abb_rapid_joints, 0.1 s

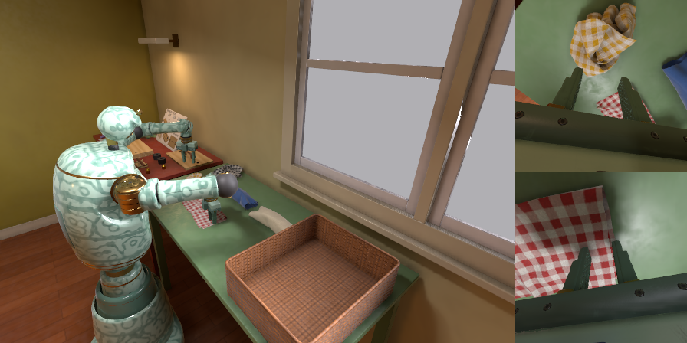R joints 103 29 -115 110 -117 78 64, 432 -107 18, -1 2 -100, -8 -100 -2, 30. L joints 104 54 -88 98 132 -117 -57, 513 302 176, 0 0 -100, 64 -77 0, 49. Torso joints 281. Base. Camera -78 -1149 819, 55 72 -43, 80 -61 0
T_ROB_R: MoveAbsJ [103.0,28.7,-115.3,110.1,-117.0,77.6,64.3], vmax, fine, tool0;
T_ROB_R: g_MoveTo 29.9;
T_ROB_L: MoveAbsJ [104.3,54.5,-88.1,98.1,132.4,-117.1,-56.9], vmax, fine, tool0;
T_ROB_L: g_MoveTo 49.1;
Set_torso [280.7];
Set_base [0.0,0.0,0.0];

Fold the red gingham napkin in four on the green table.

T_ROB_R: MoveAbsJ [102.5,28.6,-115.5,109.9,-117.4,77.2,64.5], vmax, fine, tool0;
Set_base [0.0,0.2,0.0];
